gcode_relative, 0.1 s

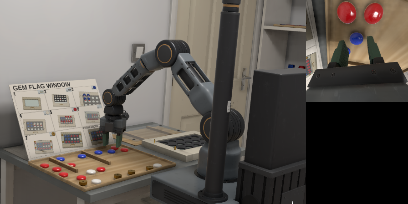R 555 64 44, -1 -1 -100, -84 -54 1, 43. Base. Camera -876 1196 561, 72 -67 -18, -67 -74 7

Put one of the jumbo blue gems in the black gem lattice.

G91 G1 X-0.1 Y0.5 Z-0.3
